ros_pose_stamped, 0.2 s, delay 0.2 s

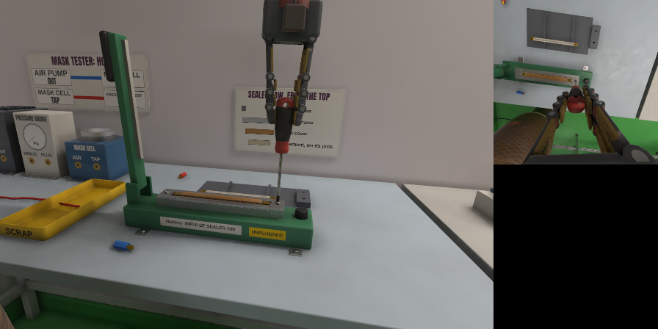R 454 -401 251, 1 1 -100, -5 -100 -1, 31. Base. Camera -34 -313 296, 96 -4 -29, -4 -100 3
pose: {position: {x: 0.4535, y: -0.4008, z: 0.2505}, orientation: {x: -1.000, y: 0.025, z: -0.004, w: 0.003}}
gripper: {position: 0.0307}
base: {forward: 0.0000, left: 0.0000, turn_left: 0.000}

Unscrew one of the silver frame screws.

pose: {position: {x: 0.4518, y: -0.3959, z: 0.2484}, orientation: {x: -0.901, y: -0.433, z: -0.005, w: -0.001}}
gripper: {position: 0.0000}
base: {forward: -0.0001, left: 0.0000, turn_left: 0.000}
